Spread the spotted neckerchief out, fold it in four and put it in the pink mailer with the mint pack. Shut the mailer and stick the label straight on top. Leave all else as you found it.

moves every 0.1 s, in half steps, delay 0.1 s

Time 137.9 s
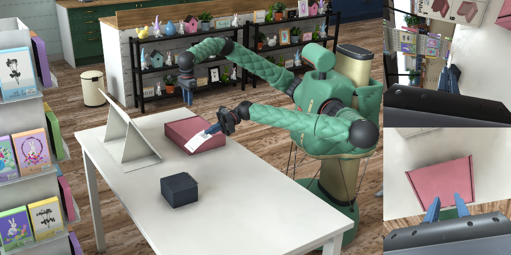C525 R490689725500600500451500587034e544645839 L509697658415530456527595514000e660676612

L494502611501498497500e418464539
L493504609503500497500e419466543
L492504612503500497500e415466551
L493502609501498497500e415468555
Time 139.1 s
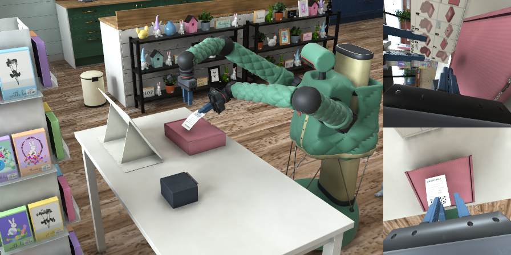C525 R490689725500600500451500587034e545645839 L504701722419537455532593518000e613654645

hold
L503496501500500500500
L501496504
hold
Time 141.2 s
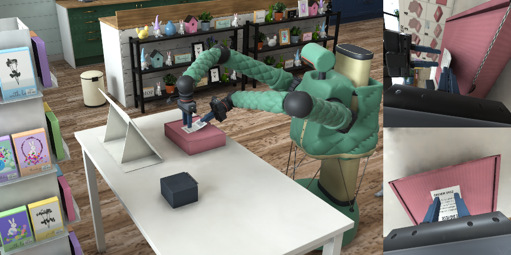C525 R489718718500600500451500587034e539656835 L506716728419537455533593518000e607659646

R501520502
hold
hold
L503498503500500500512
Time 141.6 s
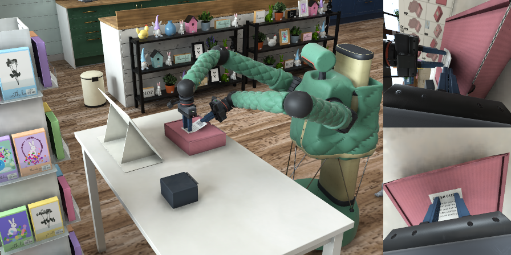C525 R489721718500600500451500587034e538658835 L506716728419537455533593518000e607660646

hold
hold
hold
L503496503
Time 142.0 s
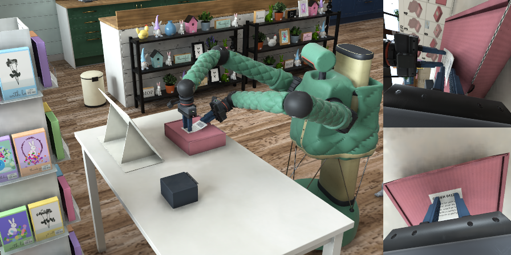C525 R489721718500600500451500587034e538658835 L506716728419537455533593518012e606660646

L516494510e497496505
L535492518
L552486525
R503500503 L563482526
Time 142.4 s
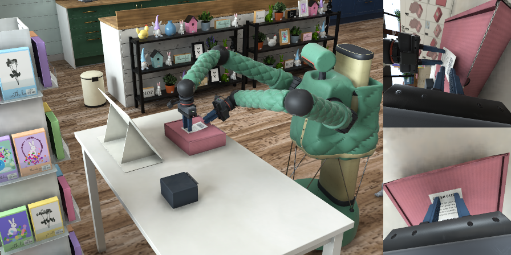C525 R489721718500600500451500587034e538658835 L510715730419537455532593518012e607658647

R506490504 L566470514
R514480510 L561462501e530480488
R534478520 L551460496
R549488528 L541466497
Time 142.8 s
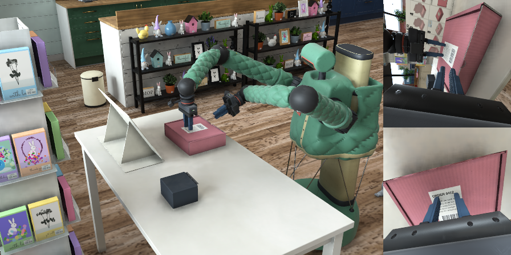C525 R491719720500600500451500587034e538657836 L525709732419537455533593519012e612654646

R537510522 L521482500
R516524510 L504494501
R503520503
R503502503
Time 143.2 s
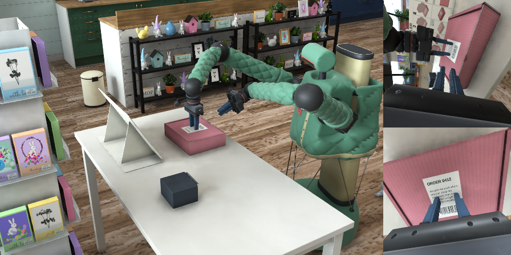C525 R497721723500600500451500587034e538655842 L528706732419538455533593519012e616652644

R506490504e500502494
R514478510
R534476520
R549490528
